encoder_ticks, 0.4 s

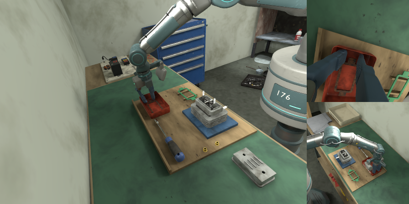R joints 32 67 57 -9 60 -111, 620 -402 871, -12 -8 -99, -99 10 11, 31. Torso joints 243. Base. Camera 862 238 1317, -29 -77 -57, -87 46 -16
2408,2806,2695,1947,2728,780,31,243,0,0,2048

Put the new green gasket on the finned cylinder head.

2419,2736,2770,1954,2725,765,31,243,0,0,2048
